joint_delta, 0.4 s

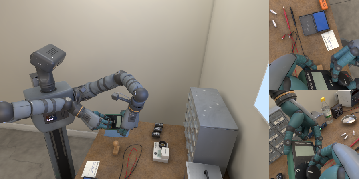R joints 121 8 -99 123 -128 54 -14, 332 201 239, -5 83 -56, 99 -4 -15, 23, tips 18 29 124, 24 67 125, 6 67 125, -10 43 56, -22 41 51. L joints -53 143 54 63 137 -108 -4, 392 239 249, -79 13 -60, -49 45 74, 75, tips 15 0 125, 24 -90 125, 6 -91 125, -10 -43 56, -22 -42 51. Torso joints 670. Camera 1025 -136 796, -72 52 -45, 58 81 0

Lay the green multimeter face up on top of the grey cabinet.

R501500499499496504501506t500497500i500503500m500503500r500499500l501499501 L496504499494503489496485t502452493i498530497m499529494r500500500l500500500
